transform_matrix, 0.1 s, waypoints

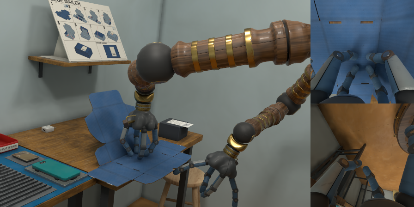R 454 -61 712, 36 23 -91, -53 85 0, 10, tips 0 -14 179, 140 0 161, 0 15 179, -139 0 161. L 724 21 821, -1 0 -100, 72 69 0, 39, tips 0 29 179, 30 0 179, 0 -29 179, -29 0 178. Base. Camera 78 1113 1309, 47 -86 -21, -86 -50 11
right matrix: -0.766 -0.534 0.358 0.454 -0.483 0.846 0.227 -0.061 -0.423 0.001 -0.906 0.712; gripper: 0.010; thumb: 0.000 -0.014 0.179; index: 0.140 0.000 0.161; middle: 0.000 0.015 0.179; ring: -0.139 0.000 0.161
left matrix: -0.694 0.720 -0.007 0.724 0.720 0.694 0.005 0.021 0.008 -0.002 -1.000 0.821; gripper: 0.039; thumb: 0.000 0.029 0.179; index: 0.030 0.000 0.179; middle: 0.000 -0.029 0.179; ring: -0.029 0.000 0.178
base: 0.000 0.000 0.000

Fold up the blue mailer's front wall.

right matrix: -0.772 -0.528 0.354 0.454 -0.476 0.849 0.228 -0.061 -0.421 0.007 -0.907 0.711; index: 0.140 0.000 0.160; ring: -0.141 -0.001 0.160
left matrix: -0.699 0.715 0.000 0.722 0.715 0.699 0.003 0.022 0.002 0.002 -1.000 0.811; gripper: 0.040; thumb: 0.000 0.030 0.179; index: 0.030 0.000 0.178; middle: 0.000 -0.030 0.179
base: 0.000 -0.001 0.000
